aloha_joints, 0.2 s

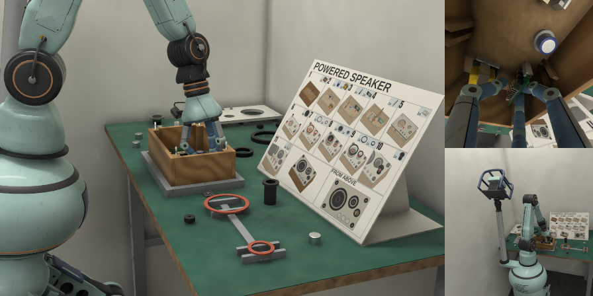R joints 9 9 137 -35 17 26, 328 -108 53, 14 -22 -96, 99 -3 15, 21, tips 0 -31 148, 10 6 146, -10 7 148. Torso joints 209. Base. Camera -62 -1243 481, 33 89 -32, 94 -34 0
[0.163, 0.151, 2.388, -0.608, 0.303, 0.462, 0.14, 0.000, -0.031, 0.148, 0.010, 0.006, 0.146, -0.010, 0.007, 0.148, 0.209, 0.000, 0.000, 0.000]

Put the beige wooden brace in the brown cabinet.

[0.163, 0.151, 2.387, -0.607, 0.303, 0.462, 0.14, 0.000, -0.028, 0.147, 0.012, 0.006, 0.146, -0.011, 0.007, 0.147, 0.209, 0.000, 0.000, 0.000]
